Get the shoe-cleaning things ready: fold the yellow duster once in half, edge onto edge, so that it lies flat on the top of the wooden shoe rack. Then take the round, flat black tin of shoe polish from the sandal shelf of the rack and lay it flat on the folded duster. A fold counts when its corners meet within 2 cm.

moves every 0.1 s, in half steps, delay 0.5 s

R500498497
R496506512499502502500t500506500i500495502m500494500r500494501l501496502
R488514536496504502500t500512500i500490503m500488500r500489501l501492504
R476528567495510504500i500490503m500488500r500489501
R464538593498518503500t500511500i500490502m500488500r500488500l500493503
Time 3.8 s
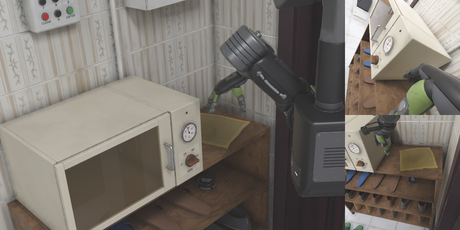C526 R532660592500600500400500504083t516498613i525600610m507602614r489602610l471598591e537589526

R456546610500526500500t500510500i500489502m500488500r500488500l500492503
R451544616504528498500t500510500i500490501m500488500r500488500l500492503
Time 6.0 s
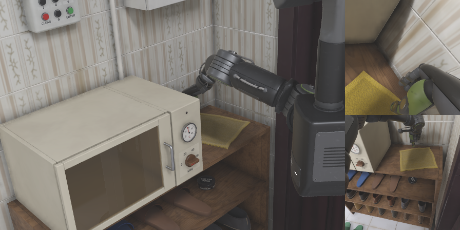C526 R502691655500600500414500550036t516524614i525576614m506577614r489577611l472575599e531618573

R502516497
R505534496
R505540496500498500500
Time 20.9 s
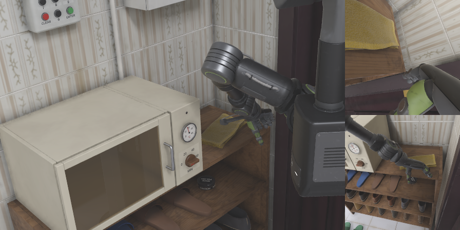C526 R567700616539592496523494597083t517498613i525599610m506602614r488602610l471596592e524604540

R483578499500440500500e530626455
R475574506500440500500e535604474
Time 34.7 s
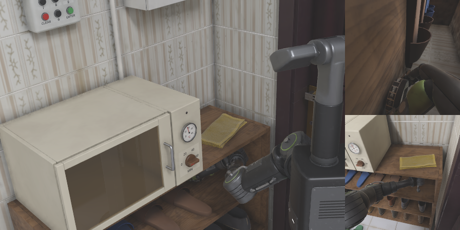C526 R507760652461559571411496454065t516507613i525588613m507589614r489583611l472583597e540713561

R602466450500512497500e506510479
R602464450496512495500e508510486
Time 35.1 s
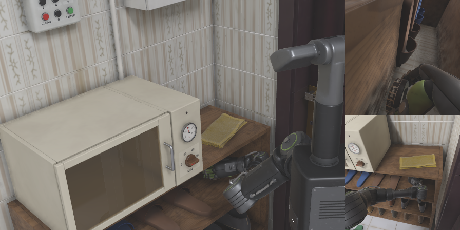C526 R526753643459548578409487460065t516507613i525587613m507588614r489583611l472583597e538716552

R600452456496514495500e542534485
R597446459498514496500e561544479
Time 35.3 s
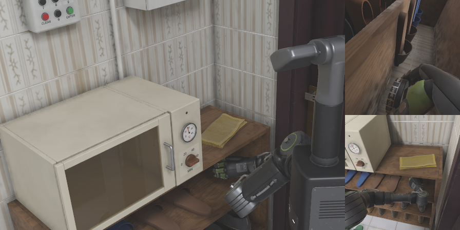C526 R536750638462547580408487464065t516507613i525587613m507588614r489583611l472583597e539717549

R592436465500516500500e569542482
R586424473503516502500e574536489
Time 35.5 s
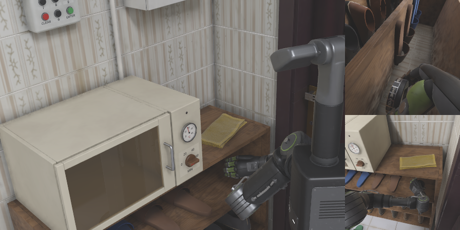C526 R546746633467549580406489468065t516507613i525587613m507588614r489583611l472583597e539718547

R572412482506514505500e578532497
R553400490507508508500e584526506
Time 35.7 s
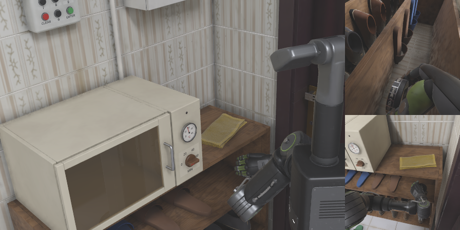C526 R556742628471551581404491472065t516507614i525588613m507588614r489583611l472583597e541720546

R526390500505502506500e592520515
R496386505502492501500e602512528
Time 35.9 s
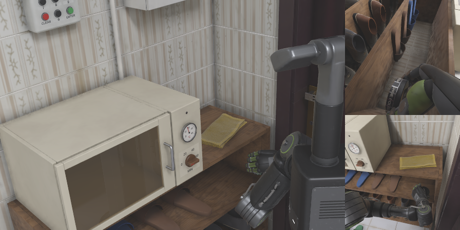C526 R566737624476552582403492477065t516507614i525588613m507588614r489583611l472583597e547724544

R464392510498484496500e607504535
R434408517493482492500e605492540
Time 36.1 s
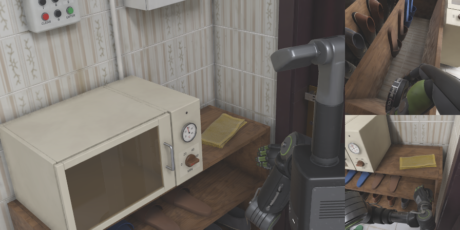C526 R575729622480551584402491482065t516507614i525588613m507588614r489583611l472583597e554728543

R410426525492484491500e601480542
R398448528490486490500e577472551
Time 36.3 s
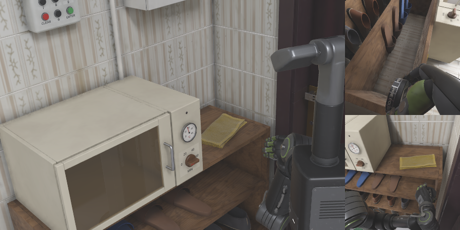C526 R580719621481549585402488485065t516507614i525588613m507588614r489583611l472583597e562730543

R390464534490490490500e542470563
R388476537491494488500e511470571
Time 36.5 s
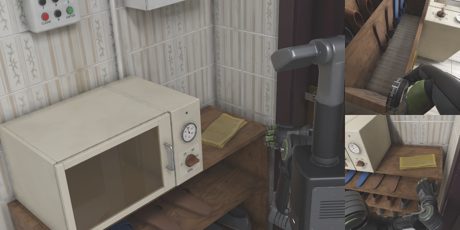C526 R578707622478549584402489481065t516507614i525588613m507588614r489582611l472583597e572732546

R390488541493496490500e494470566
R394500542496496492500e486474555
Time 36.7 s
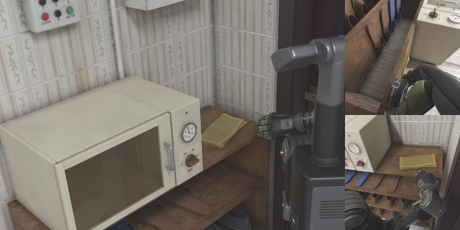C526 R571698624475552581403491475065t516507614i525588613m506588614r489582611l472583597e583731550

R414510537498498496500e484480538
R438514528500500497500e486490522
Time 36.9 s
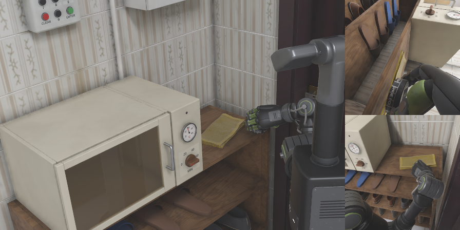C526 R561694627473556578404494471065t516507614i525588613m506588614r489582611l472583597e592728555

R465512516e491496508
R484506508
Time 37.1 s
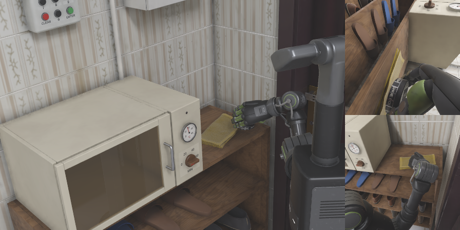C526 R549692631474560575405497470065t516507614i525588613m506588614r489582611l472583597e594725562

hold
hold
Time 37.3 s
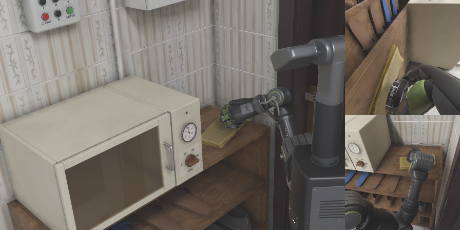C526 R539693635475563574405499468065t516507614i525588613m506588614r489582611l472583597e593722568

hold
R501508498
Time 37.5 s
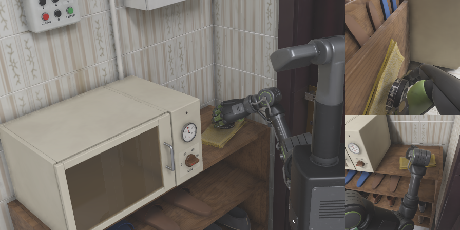C526 R534695638476563573405500468065t516507614i525588613m506588614r489582611l472583597e592721571

R501518498
R500522497
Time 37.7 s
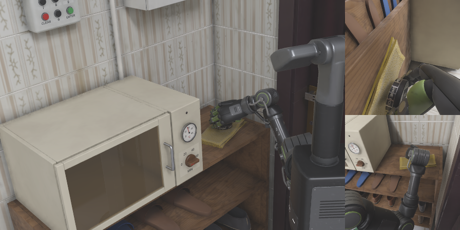C526 R533695638476563574405500469065t516507614i525588613m506588614r489582611l472583597e591721571

R498520499
R498512499
hold
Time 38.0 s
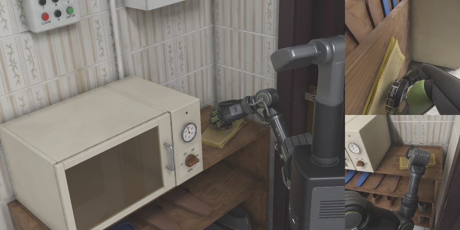C526 R533695638476563574405500469065t516507614i525588613m506588614r489582611l472583597e591721571

hold
Rt501514500i499494501m500495500
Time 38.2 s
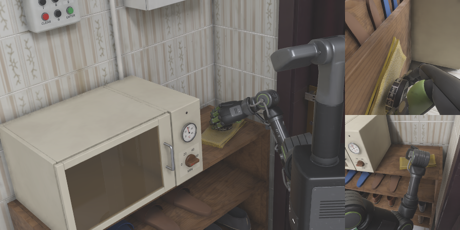C526 R533697638475563574405500469065t516507614i525588613m506588614r489582611l472583597e591722570

Rt500505500i500498500m500498500
Rt500499500i500501500m500501500r500501500
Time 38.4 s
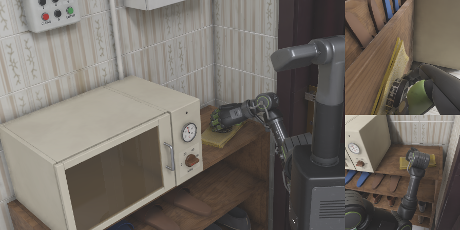C526 R533699638475563574405500469065t516507614i525588613m506588614r489582611l472583597e591723568

Rt500499500i500501500r500502500l500501500
Rt500499500i500503499m500503500r500503500l500502499
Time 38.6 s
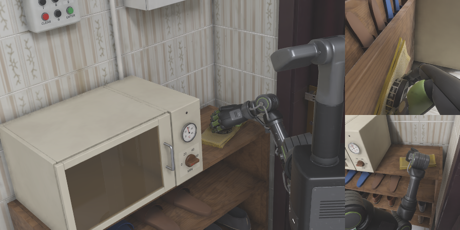C526 R533700638475563574405500469065t516507614i525588613m506588614r489582611l472583597e591723568

Rt500499500i500503499m500503500r500503500l500503499
R500500497t500495500i500507498m500508500r500507500l500507498
Rt500493500i500514496m500511500r500515499l499513494
Rt500495500r500515499
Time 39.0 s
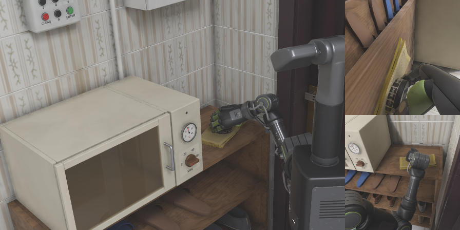C526 R533700638475563574405500469067t516505614i525588613m506589614r489583611l472583597e591723568

Ri500509498l499509496
R500494497
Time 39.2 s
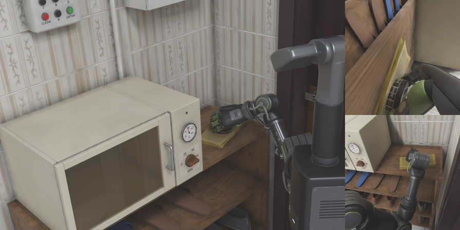C526 R533700638475563574405500469069t516504614i525589613m506590614r489585611l472583597e591723568

R502476491i500499500m500501500r500501500
R506456482
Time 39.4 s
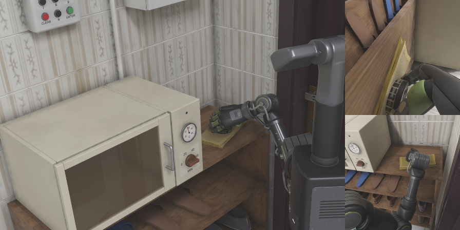C526 R533700638475563574405500469075t516501614i525590612m507595615r489588611l472587596e591723568

R511440466e503484522
R515432448e506484522
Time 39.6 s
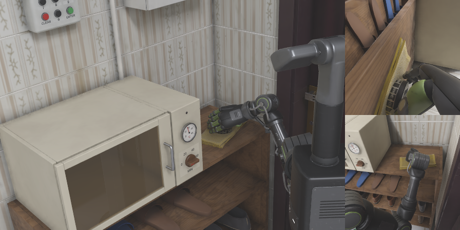C526 R533700638475563574405500469083t516498614i525600610m507601615r489600610l471594592e591723568

R518430433
R522432429
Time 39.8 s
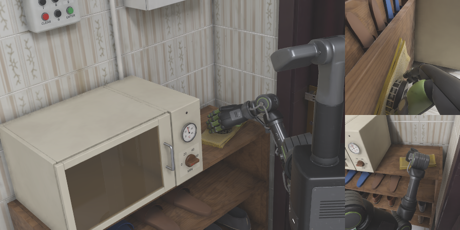C526 R533700638476563574405500469083t516498614i525601609m507602615r489602610l471598591e591723568

R519446439e509482522
R514460455e522480517
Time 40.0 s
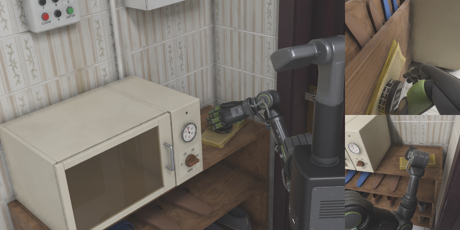C526 R534695636476563574405500469083t516498614i525600609m507602615r489602610l471598591e591722569

R507480478e521484509
R502492491
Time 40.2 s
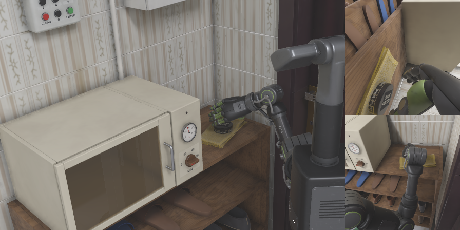C526 R536688631476562574405500469083t516498614i525600609m507602615r489601610l471598591e591720571

hold
hold
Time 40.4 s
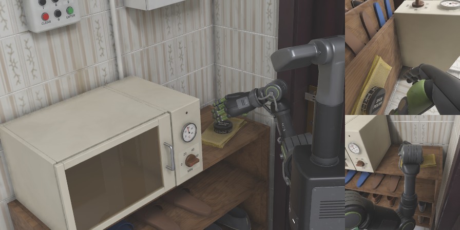C526 R538681624475562574405500469083t516498614i525600609m507602615r489601610l471598591e591719574

hold
hold
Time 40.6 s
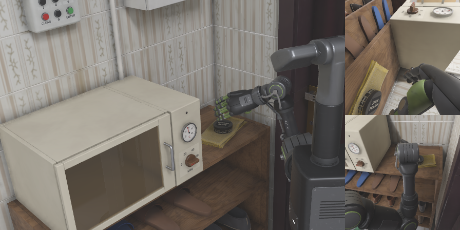C526 R539678620476562574405500469083t516498614i525600609m507602615r489601610l471598591e593717575

R498498499
hold
R497498498
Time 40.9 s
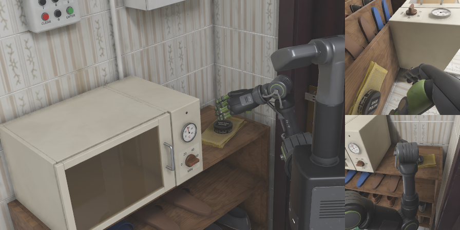C526 R539678620476563574405500469083t516498614i525600609m507602615r489601610l471598591e594716576

hold
hold
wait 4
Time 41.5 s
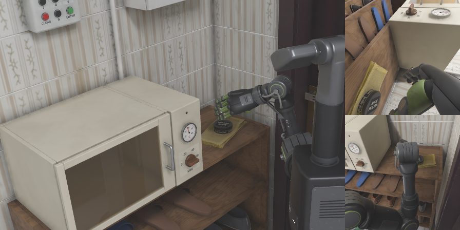C526 R539678620476563574405500469083t516498614i525600609m507602615r489601610l471598591e594716576

hold
hold
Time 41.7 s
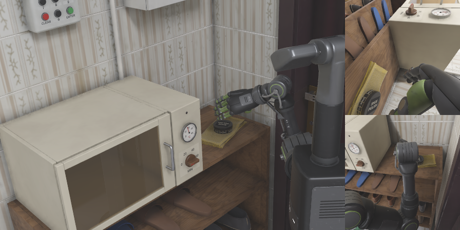C526 R539678619476563574405500469083t516498614i525600609m507602615r489601610l471598591e594716576

hold
hold
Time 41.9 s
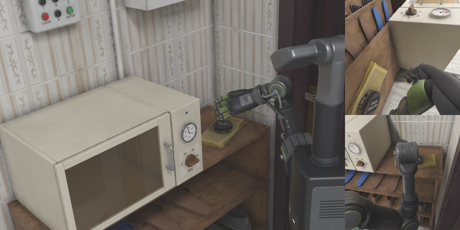C526 R539678619476563574405500469083t516498614i525600609m507602615r489601610l471598591e594716576

hold
hold
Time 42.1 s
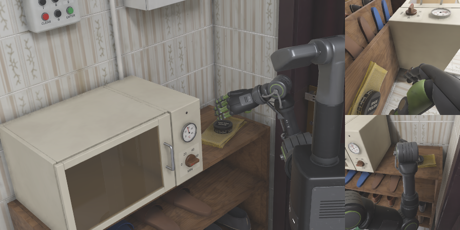C526 R539678619475563574405500469083t516498614i525600609m507602615r489601610l471598591e594716576

hold
hold
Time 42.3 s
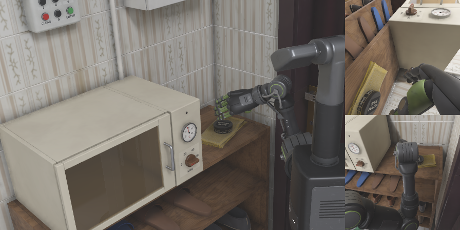C526 R539678619475563574405500469083t516498614i525600609m507602615r489601610l471598591e594716576

done
